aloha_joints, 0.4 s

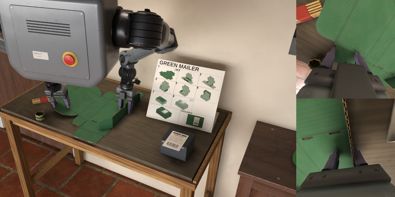R joints 67 6 -113 61 -58 -3 -20, 457 -43 30, -9 4 -100, -22 -98 -2, 43. L joints 50 60 -98 113 -37 -43 130, 357 266 67, 28 -2 -96, 12 -99 6, 62. Torso joints 571. Base. Camera -844 -468 927, 83 19 -52, 24 -97 2
[0.865, 1.041, -1.709, 1.970, -0.651, -0.756, 2.273, 0.66, 1.173, 0.104, -1.974, 1.065, -1.013, -0.046, -0.347, 0.46, 0.571, 0.000, 0.000, 0.000]

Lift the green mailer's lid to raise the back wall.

[0.885, 1.055, -1.692, 2.012, -0.693, -0.717, 2.270, 0.64, 1.155, 0.075, -1.988, 1.016, -1.018, -0.032, -0.354, 0.46, 0.570, 0.000, 0.000, 0.000]
